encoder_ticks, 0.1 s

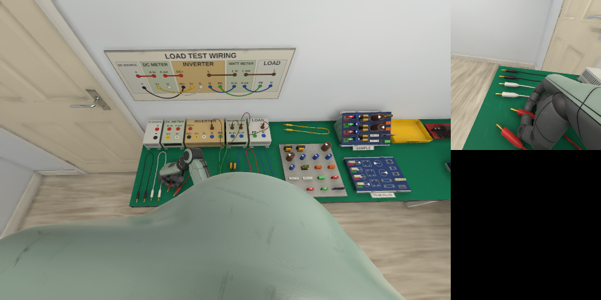R joints -38 2 89 41 -83 -43, 284 361 -4, -41 -1 -91, 5 100 -4, 0, tips 22 44 127, 25 67 129, 8 53 79, -14 50 71. Torso joints 727. Base. Head 15 61. Camera 93 17 889, 46 12 -88, 26 -97 0
1618,2068,3059,2513,1102,1559,0,22,44,127,25,67,129,8,53,79,-14,50,71,727,0,0,2048,2220,2747

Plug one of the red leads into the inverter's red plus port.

1618,2068,3058,2513,1103,1559,0,25,62,117,28,50,118,8,54,76,-14,51,68,727,0,0,2048,2221,2747
